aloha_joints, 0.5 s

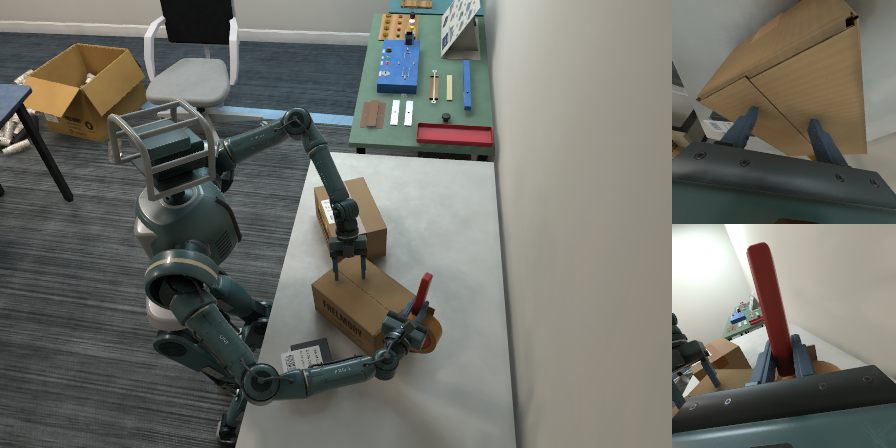R joints 62 48 -65 66 -16 44 -92, 650 -218 273, 53 85 -4, 85 -53 -6, 22. L joints 108 16 -127 92 -52 35 141, 472 -30 163, 2 -47 -88, 100 0 2, 70. Torso joints 393. Base. Camera 444 -1048 1496, 0 68 -73, 100 -3 -4
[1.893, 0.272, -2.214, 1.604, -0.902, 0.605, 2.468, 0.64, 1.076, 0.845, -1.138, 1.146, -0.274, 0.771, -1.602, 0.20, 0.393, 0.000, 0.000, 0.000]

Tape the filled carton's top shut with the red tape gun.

[1.863, 0.262, -2.207, 1.579, -0.891, 0.624, 2.449, 0.64, 0.720, 0.808, -0.767, 1.477, -0.116, 0.402, -2.178, 0.00, 0.391, 0.000, 0.000, 0.000]
